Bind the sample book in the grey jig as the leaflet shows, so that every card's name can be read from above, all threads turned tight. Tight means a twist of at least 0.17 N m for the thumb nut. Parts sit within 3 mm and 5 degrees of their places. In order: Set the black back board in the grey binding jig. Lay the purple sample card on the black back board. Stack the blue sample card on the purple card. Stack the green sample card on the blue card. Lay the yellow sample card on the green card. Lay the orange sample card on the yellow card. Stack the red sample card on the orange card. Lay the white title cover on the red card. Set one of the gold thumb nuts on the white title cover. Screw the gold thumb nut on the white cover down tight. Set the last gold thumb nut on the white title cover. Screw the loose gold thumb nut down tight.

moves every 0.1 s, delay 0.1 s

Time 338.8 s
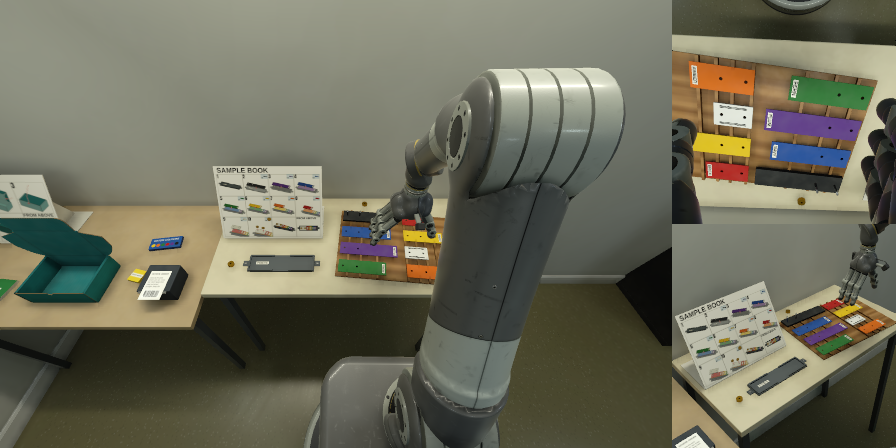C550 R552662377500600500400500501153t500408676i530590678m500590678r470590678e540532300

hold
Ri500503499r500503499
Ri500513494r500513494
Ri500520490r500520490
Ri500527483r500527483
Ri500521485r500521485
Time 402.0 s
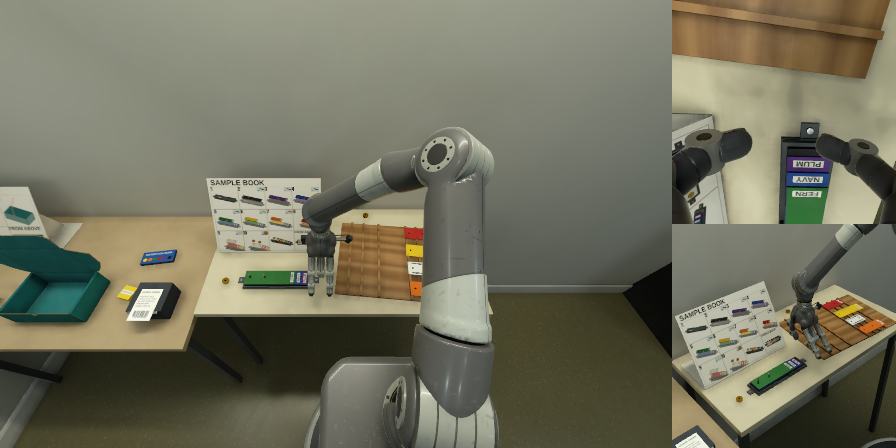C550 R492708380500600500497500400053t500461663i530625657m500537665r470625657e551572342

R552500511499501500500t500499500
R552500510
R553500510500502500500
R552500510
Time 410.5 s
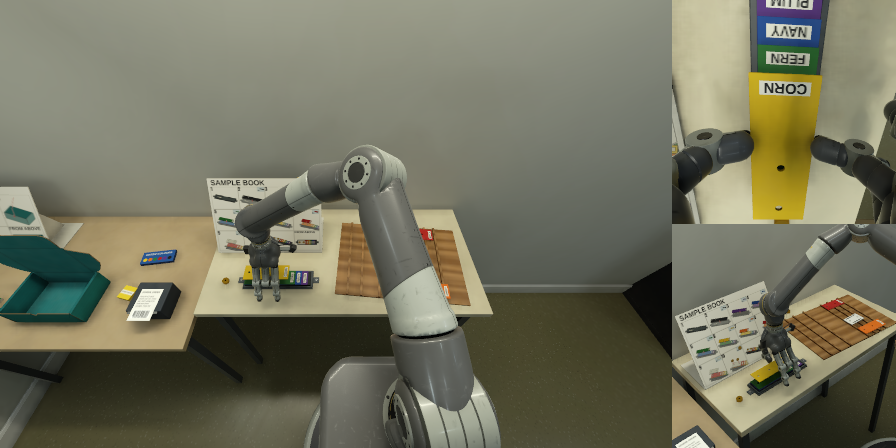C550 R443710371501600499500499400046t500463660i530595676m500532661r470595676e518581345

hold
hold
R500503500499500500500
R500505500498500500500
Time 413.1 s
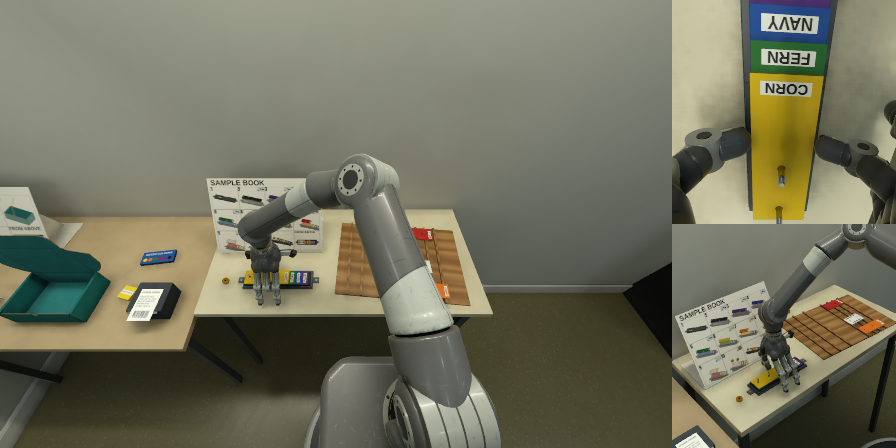C550 R443718371500600497500497400053t500460665i530595676m500536662r470595676e516587347

R507479499t500500499i500508496m500502503r500509496e511486497
R520476498t500501498i500518490r500519490e521481497
R534482497500501500500t500501498i500520488m500501502r500520488
R546491497i500518488r500516489
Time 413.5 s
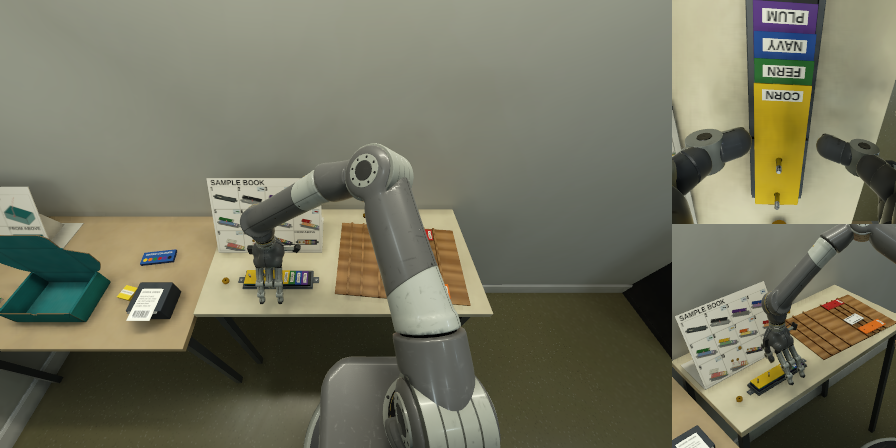C550 R449709370500600497500497400055t500460664i530608670m500538664r470608670e521581346

R553498496t500500499i500512491r500512491
R555500496499501500500i500507494r500508493
R555500495i500503497r500505496
R555500495500501499500i500504496r500502498e537487492
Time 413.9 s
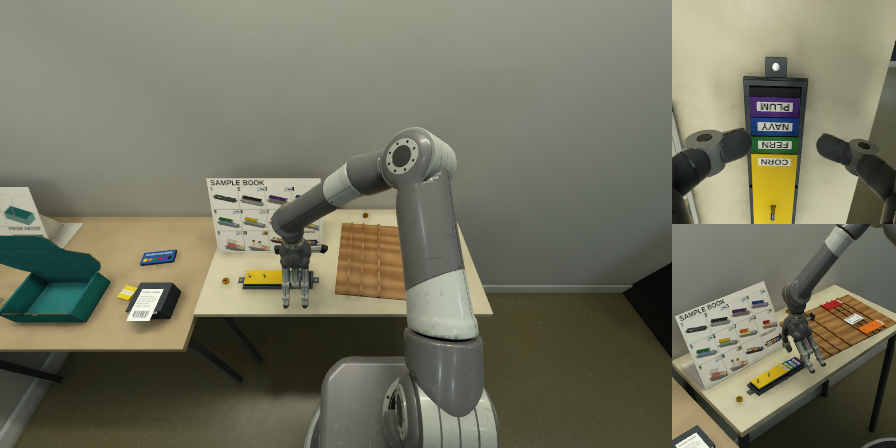C550 R472708368500600497498497400054t500461663i530621660m500538665r470622659e536572343

R554500495500501499500r500504496
R554500496r500503497
R555500496500501500500r500503497
R555500496500502500500
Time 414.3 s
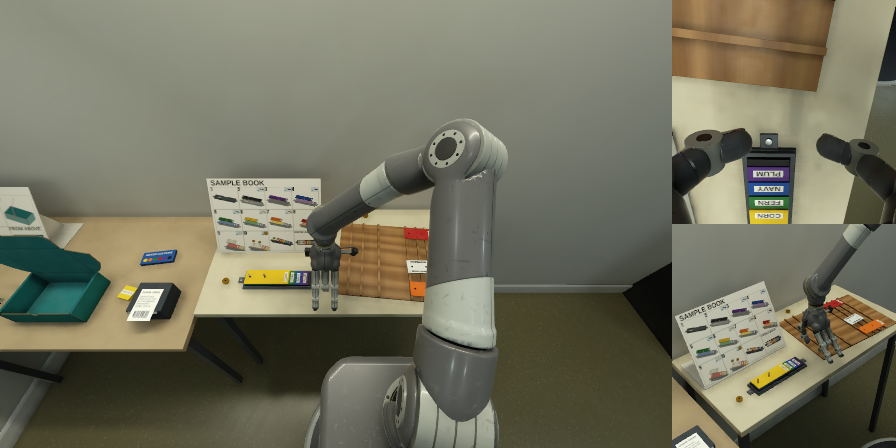C550 R496708366500600498497498400054t500461662i530621660m500538665r470622659e552566339

R554500495
R554500495500501500500e535493483
R554500496500502499500e535494481
R554500496
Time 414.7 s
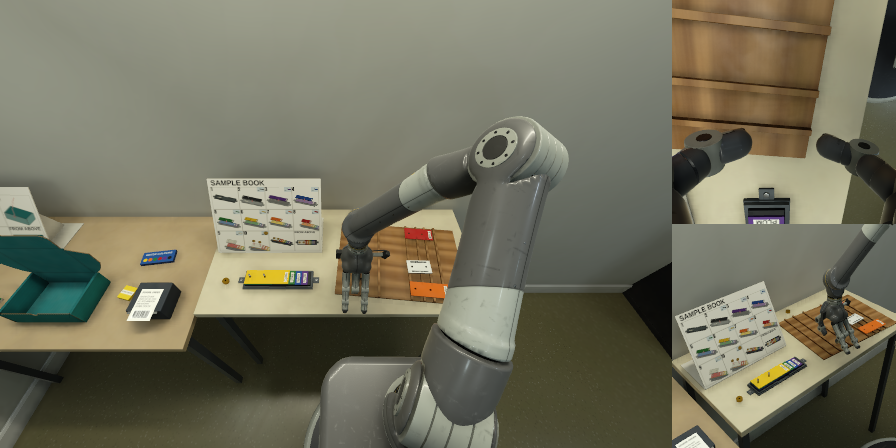C550 R520708364500600498495498400054t500461662i530621660m500538665r470622659e568561331

R554500496500501500500
R554500496501501500500
R555500495
R555500495500501500500e532500476
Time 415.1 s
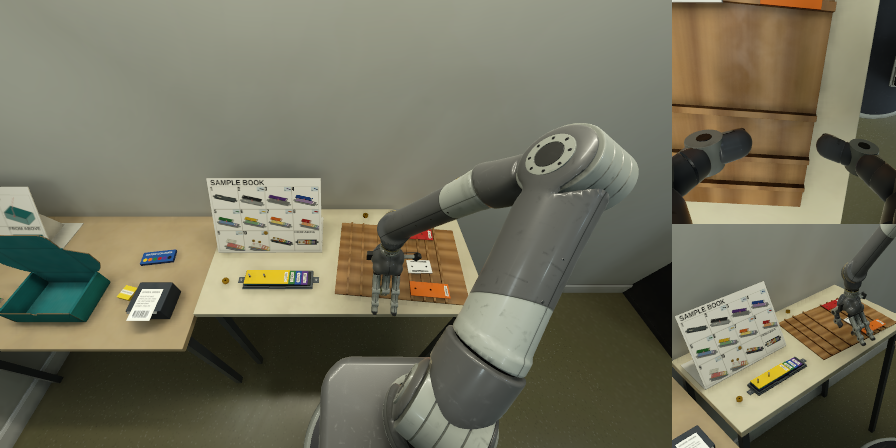C550 R544708362500600499493499400054t500461662i530621660m500538665r470622659e582559321

R554502496500502500500e532503477
R554504496e529505478
R552504495500501499500e526506479
R548504496
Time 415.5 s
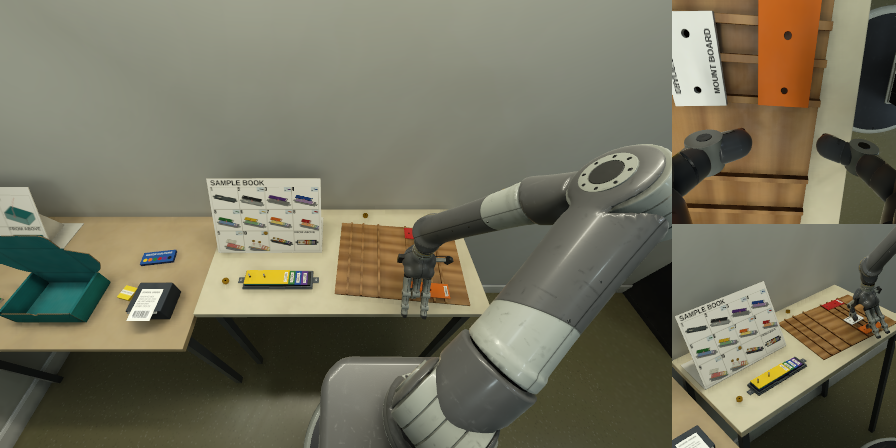C550 R568709360499600499491499400054t500461662i530621660m500538665r470622659e595560311

R540503497
R529502498
R518501499
hold
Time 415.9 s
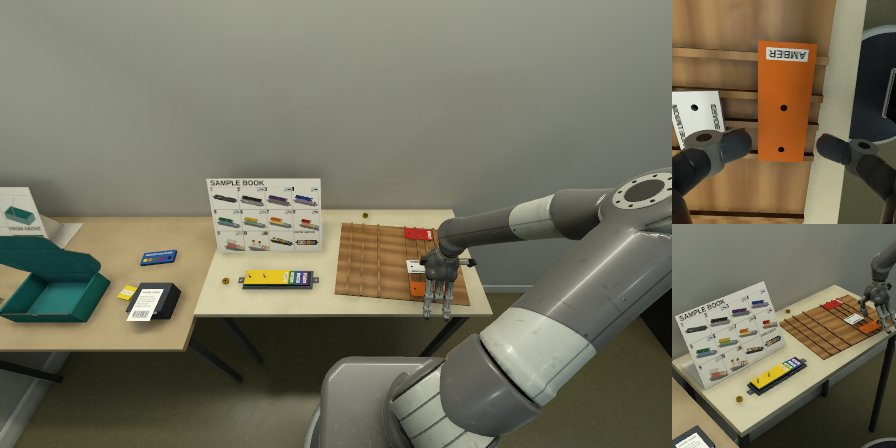C550 R583710359500600499491499400054t500461662i530621660m500538665r470622659e604563303

hold
hold
hold
R500509500500501500500
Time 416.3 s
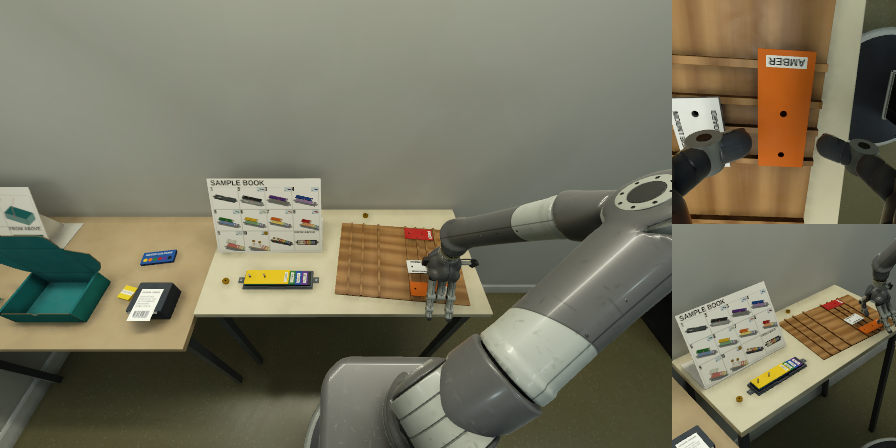C550 R584710359500600499491499400054t500461662i530621660m500538665r470622659e605563303

R500518500
R500520501
R500517501
R500513499
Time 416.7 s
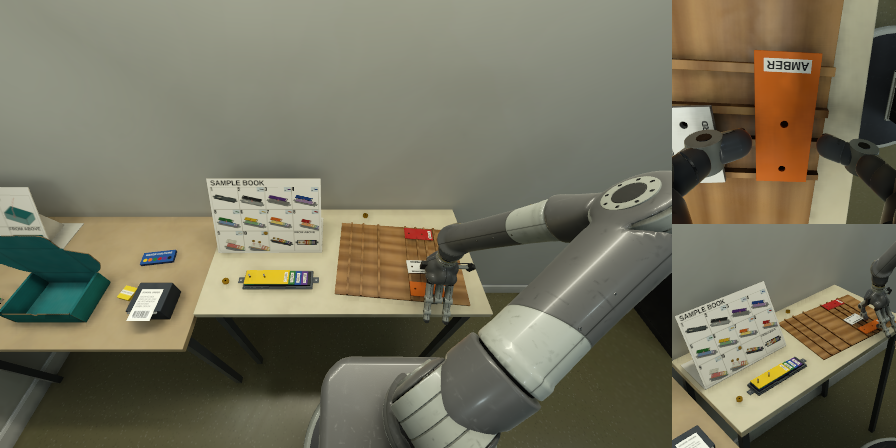C550 R584717359500600499490499401054t500461662i530621660m500538665r470622659e605567306

R500509500
hold
R500501500
hold
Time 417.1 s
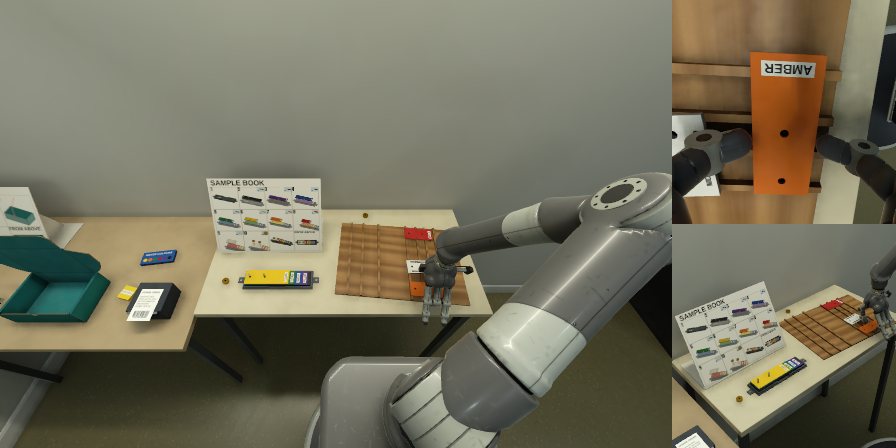C550 R585721359500600499490499401054t500461662i530621660m500538665r470622659e606569309

hold
Rt500504495i500503497m500495495r500503498
hold
Rm500495497
Rt500502499i500504496m500496500
Rm500495500
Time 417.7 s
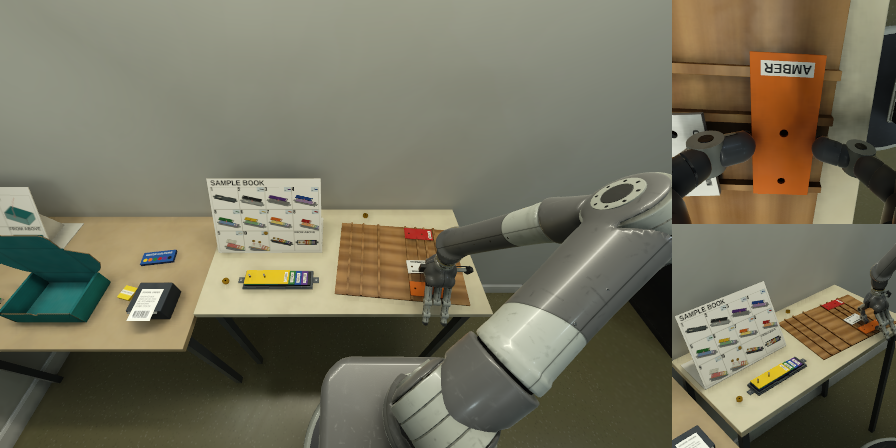C550 R584721359500600499490499401045t500465658i530620661m500533660r470624657e606569309

Rt500499504i500504496m500497499r500499501
Rt500502500i500501499m500494498r500495505
Rt500504498i500497503m500492497r500493506
Ri500494505r500492506
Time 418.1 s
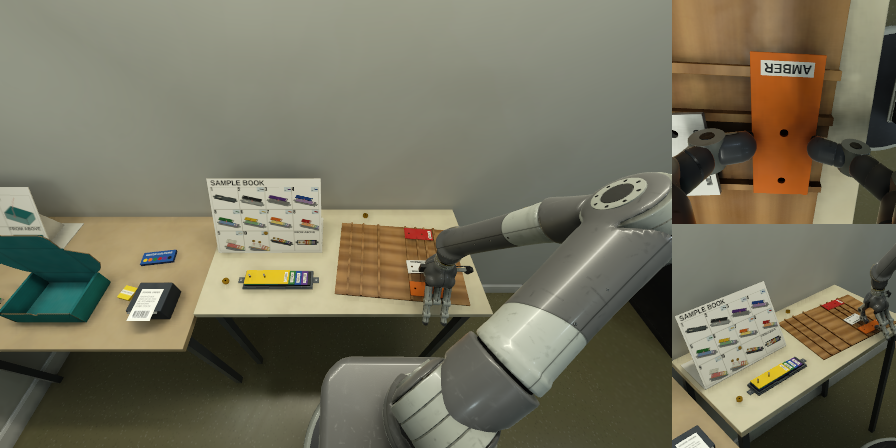C550 R584721359500600499490499401041t500465659i530619662m500529660r470623658e606569309

Rt500506498i500493505m500493498r500492506
Rt500503501i500508493m500500502r500507494
Rt500504501m500498503
Rt500504501m500498502
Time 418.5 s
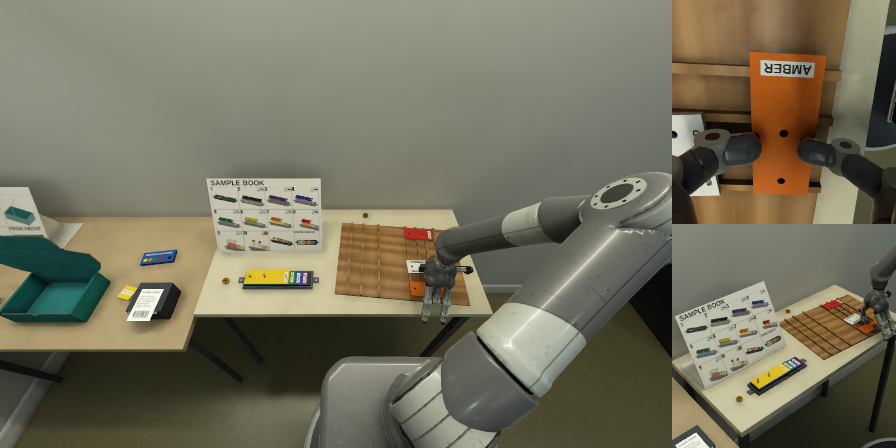C550 R584721359500600499490499401028t500470657i530615666m500521658r470616664e606569309

Rt500505500i500504496m500496501
Rt500505500m500495500
Rt500505500m500495500
Rt500504500m500495500
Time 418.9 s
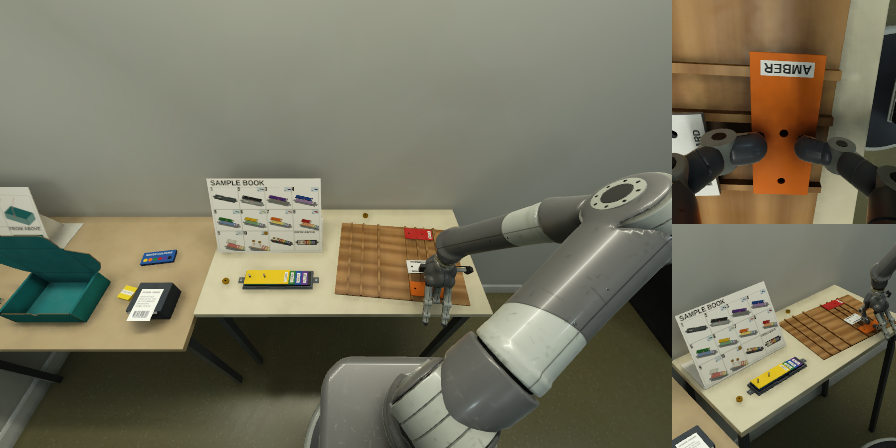C550 R584721359500600499490499401020t500475658i530624657m500518660r470624657e606569309

Rt500504500m500495500
Rt500504500m500495500
Rt500505500m500495500
Rt500505499m500495500
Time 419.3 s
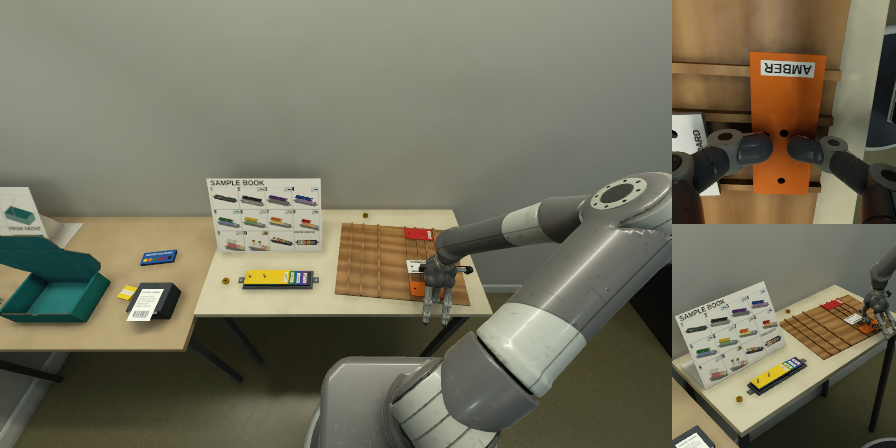C550 R584721359500600499490499401010t500479658i530624657m500512660r470624657e606569309

Rt500505499
Rt500505500
Rt500505500
Rt500505500
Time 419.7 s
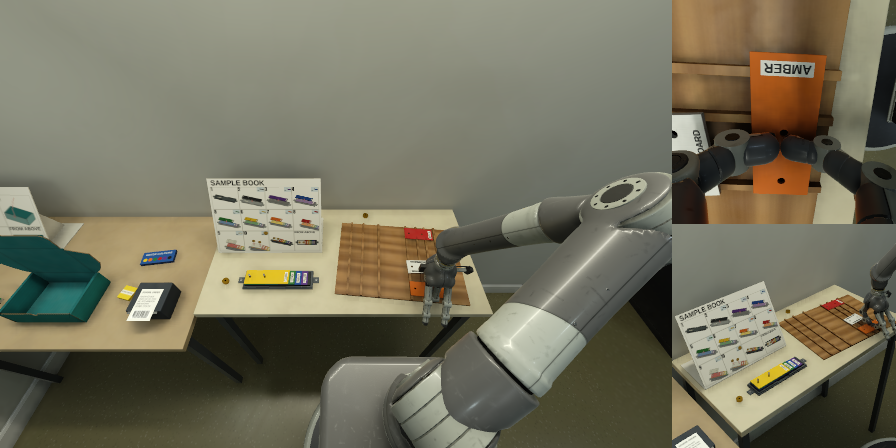C550 R584721359500600499490499401000t500485658i530624657m500507660r470624657e606569309

R500499500t500505500
R500497500t500501499i500499501m500497499
R500495500t500501498i500496504m500495498r500495504
R500490499i500494505r500493506e502495492
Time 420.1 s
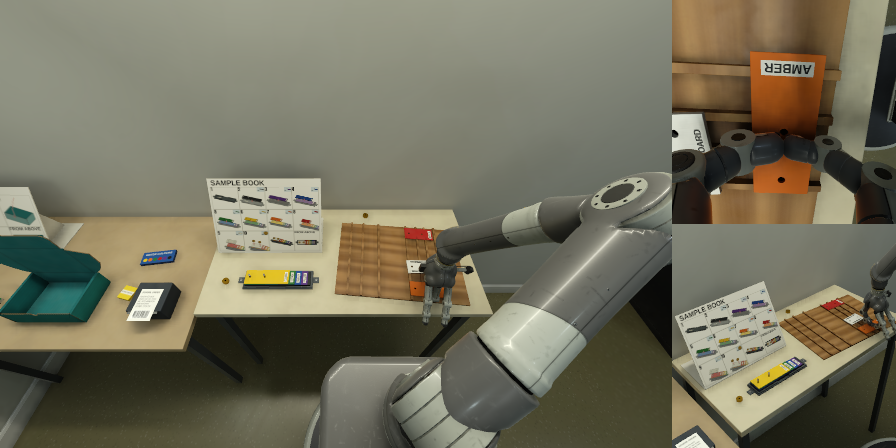C550 R584720359500600499490499401000t500488659i530624657m500508661r470624657e605569309

R500483499i500492506m500496498r500492506
R495477500t500502499i500492506r500493505
R484473502i500494505r500494505
R470478503i500495504r500496503
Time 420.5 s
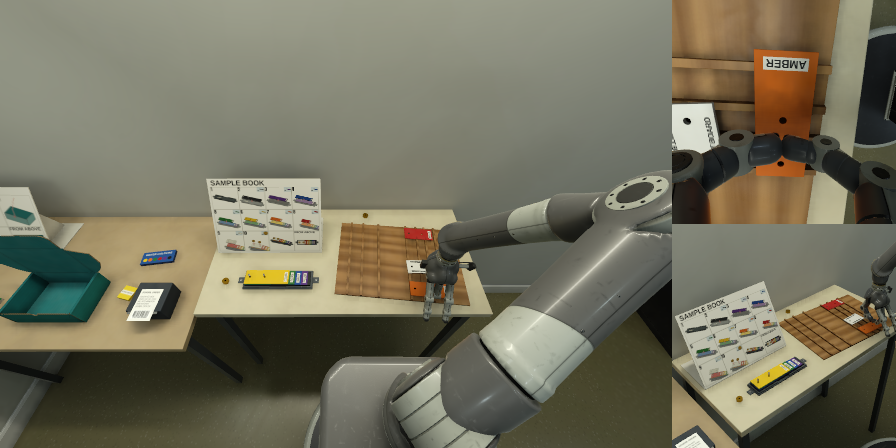C550 R583713359500600500490500401000t500487658i530616664m500507660r470615664e604564305

R456490504500499500500r500497502
R448499504m500497498r500498501
R445501504i500499501m500498498e475499525
R445500504500499500500t500501499e475500524
